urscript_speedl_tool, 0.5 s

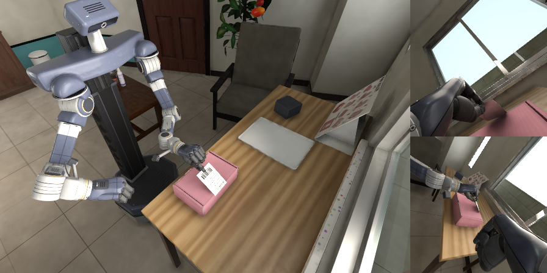R -292 664 386, 26 96 10, 92 -28 28, 0, tips 21 45 80, 17 48 124, 6 44 74, -10 40 66, -22 39 60. L -24 695 518, 67 50 -55, -39 86 32, 0, tips 16 -39 124, 17 -50 125, 6 -44 67, -10 -42 59, -21 -41 54. Base. Camera 1621, -2 70 71, 100 2 0

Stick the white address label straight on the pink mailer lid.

speedl(in_tool([-0.087, 0.199, 0.068, -0.18, 0.09, -0.27]), a=5) # right
rq_move(255) # right
set_thumb([0.000, 0.000, 0.000]) # right
set_index([0.000, 0.000, 0.000]) # right
set_middle([0.000, 0.000, 0.000]) # right
set_ring([0.000, 0.000, 0.000]) # right
set_little([0.000, 0.000, 0.000]) # right
speedl(in_tool([0.000, 0.036, 0.010, 0.00, 0.00, 0.00]), a=5) # left
rq_move(255) # left
set_thumb([0.000, 0.000, 0.000]) # left
set_index([-0.002, -0.002, 0.000]) # left
set_middle([0.000, 0.000, 0.000]) # left
set_ring([0.000, 0.000, 0.000]) # left
set_little([0.000, 0.000, 0.000]) # left
set_base([0.000, 0.000, 0.000])
